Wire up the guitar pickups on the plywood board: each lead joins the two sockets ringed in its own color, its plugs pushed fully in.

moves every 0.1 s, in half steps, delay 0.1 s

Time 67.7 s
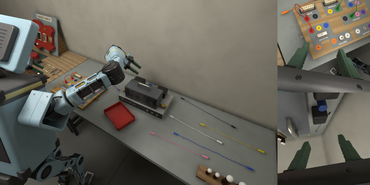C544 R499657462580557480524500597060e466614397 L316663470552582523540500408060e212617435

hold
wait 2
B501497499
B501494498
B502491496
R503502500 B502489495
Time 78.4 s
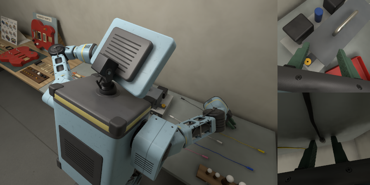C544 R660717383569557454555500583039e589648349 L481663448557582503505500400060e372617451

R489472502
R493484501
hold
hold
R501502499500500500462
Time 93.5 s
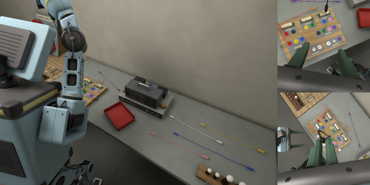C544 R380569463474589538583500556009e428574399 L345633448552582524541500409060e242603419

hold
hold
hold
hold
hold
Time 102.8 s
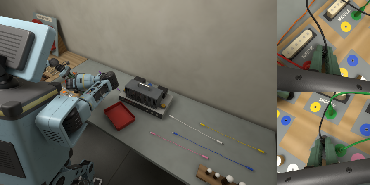C544 R375711467490580560599500516009e453644417 L355710500559581499499500400009e274647443

hold
hold
hold
R500498500
R502490493 L499498499
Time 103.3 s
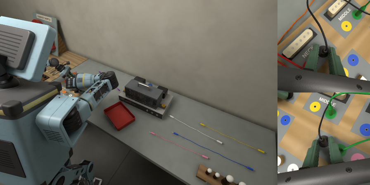C544 R375711467490581558599500516021e453643417 L354710500558582499499500400021e274647443

R502478485 L496496498
R504464475 L494492500
R507448469e514464498 L493490501
R508426465499500499500e516448496 L492490500
R510406464499500499539e520438492 L490490498
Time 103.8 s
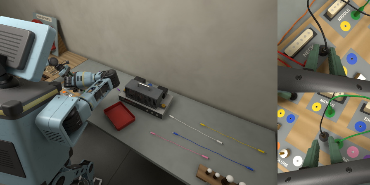C544 R376703462490581558599500516021e455639416 L353708501558582499499500400021e273646443

R518392467497498497500e525430485 L490486498
R532390470495496494500e533426477 L490486498
R555396474493496490500e547428465 L490482501
R582408473489494485500e563436450 L489480500
R607436471484492482500e575450436 L489474500
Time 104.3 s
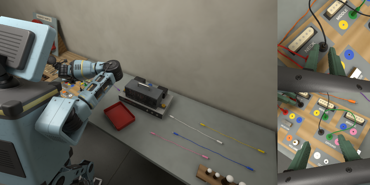C544 R384675454493583556598497517060e464620411 L351704500558582499499500400021e270644442

R626464468480490478500 L487474498
R634484465478488477500 L487466501
R636496464478488477500 L487462501
R637500465478488477500e568504418 L487462498
R639502464477488478500e561508416 L489462497500500500539
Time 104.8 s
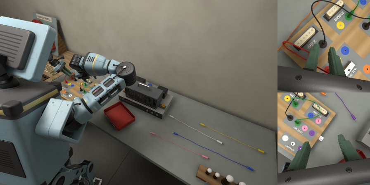C544 R416665445504591541594483528060e484614392 L347695501558582499499500400021e266640441

R637502465478488479500e554514417 L488460492500498500500
R639506464477488481500e545518420 L486466485499496501500e476476492
R637500465477488481500e537516425 L489462480500494500500
R639500464475488479500e529516432 L490468471500492500500
R637502465475488479500e525518436 L493480463499490501500
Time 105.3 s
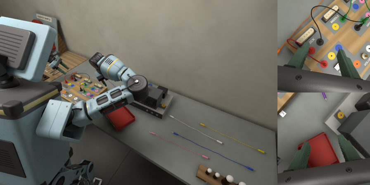C544 R449665436516596524587474542060e498617369 L344686499557582501501500400060e261634439

R637502465477490481500e521518440 L496482460499490501500
R637504465475490482500e516520450 L496488455499488501500
R640502466475488482500e513518455 L496490455500486500500
R637500465475488482500e509516459 L496490455500488500500
R637500465474488483500e507516469 L496488455500488500500
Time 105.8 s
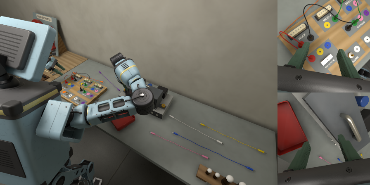C544 R489665425532595503576473559060e503622353 L342680487556582507513500401060e251629433

R637502465474488483500e507512475 L497490453499488501500
R638502467474488483500e503508483 L497492453499488501500
R638500467474490483500e502506487 L497488456500488500500
R637502465472490485500e502504496 L496490455500486500500
R637504465472490485500 L497490453499486499500
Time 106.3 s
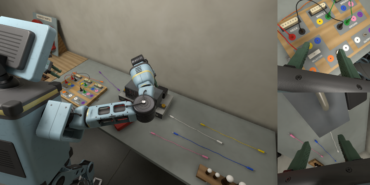C544 R526665415545588485565479573060e504625347 L341677474555583514524500403060e244626427

R638506467474490486500 L497490456499488499500
R636522467472490488500 L499492460500490500500
R627538469472490488500 L499492463500490500500
R608566476478492488500 L497492467499492499500
R586588481483494491500e496516537 L498494472499492499500
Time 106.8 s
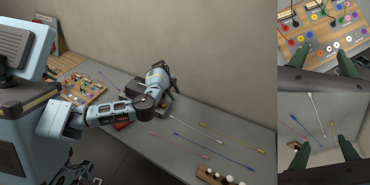C544 R558668406554579469557492582060e504627350 L340675464553582520534500406060e239624423

R559588487489496494500e494516535 L499494476500494500500
R538572494493496496500 L498496480500494500500
R520542498 L498496489
L499500496
hold
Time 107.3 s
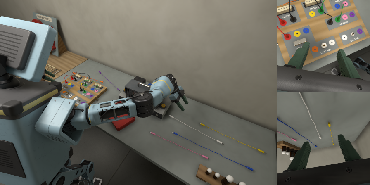C544 R575688402559571462553500585060e503631358 L339673457552582523541500409060e237624420

R500500500499500499500
hold
R500502500500500500500
B500498500
R500500500 B499496500
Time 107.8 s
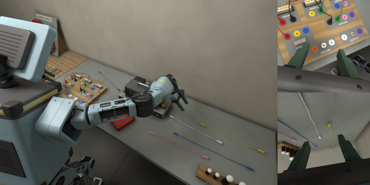C544 R576688402560571462553500585060e503631358 L339673457552582523541500409060e237624420

B498493500
B497490500
B496487500
B496484500
B495482500
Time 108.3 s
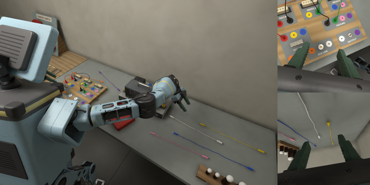C544 R579688400560571462553500585060e507631356 L343673455552582523541500409060e241624418

B494479500
B493476500
B493474500
B492473500
B492470500
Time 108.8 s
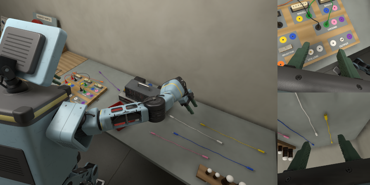C544 R590688394560571462553500585060e518631351 L354673450552582523541500409060e252624413

B491468500
B491466500
B490465500
B490464499
L500500500 B490463499
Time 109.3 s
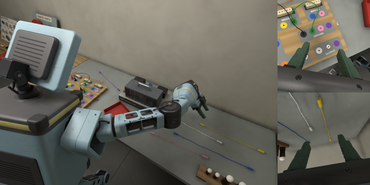C544 R607688386560571462553500585060e534631343 L371673442552582523541500409060e268624405

B490462500
B489461500
B489460500
B489460500
B489460500
